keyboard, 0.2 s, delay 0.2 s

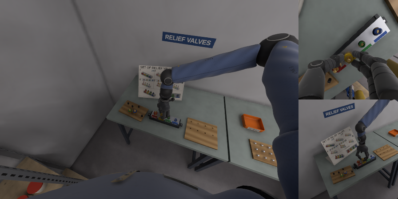R 101 748 473, 0 100 1, 39 1 -92, 19, tips 0 -23 177, 15 19 178, -15 19 178. Base. Camera 825, 0 77 64, 100 0 0

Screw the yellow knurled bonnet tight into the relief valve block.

> d1 r1 e20 x15
